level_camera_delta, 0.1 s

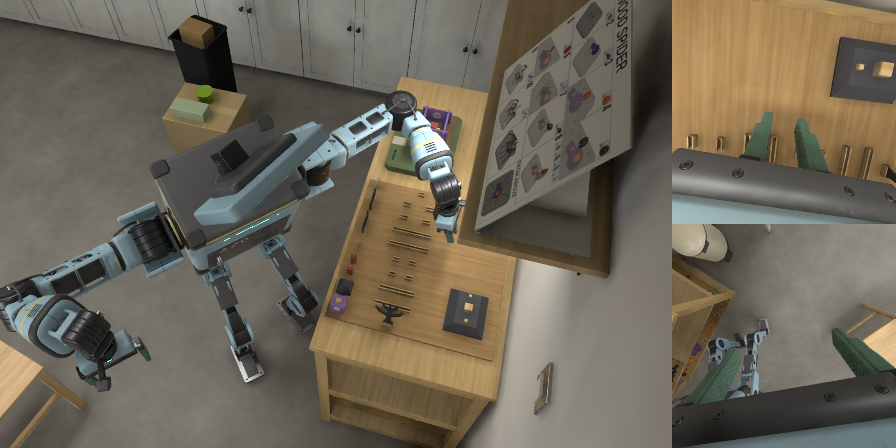R -502 1249 445, 1 100 0, -85 1 -52, 110. L 348 1479 955, 24 96 -12, -38 -2 -92, 28. Base. Camera 1634, -1 83 56, 100 1 0

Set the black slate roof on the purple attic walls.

R501499501500500500500 L501500501500500500500 B512484485
